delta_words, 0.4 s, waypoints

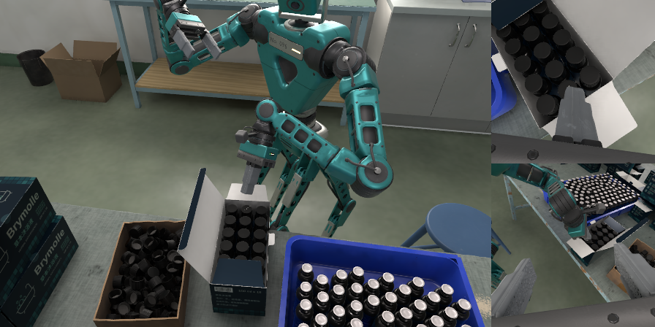R -120 392 931, 54 47 -70, -62 -35 -71, 94. L 0 645 650, -27 79 -54, -66 25 70, 0. Camera 814, -1 65 76, 100 1 0

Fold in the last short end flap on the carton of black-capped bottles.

R right 0 L left 1 down 13 away 66 tipaway 2 tipleft 2 open 1
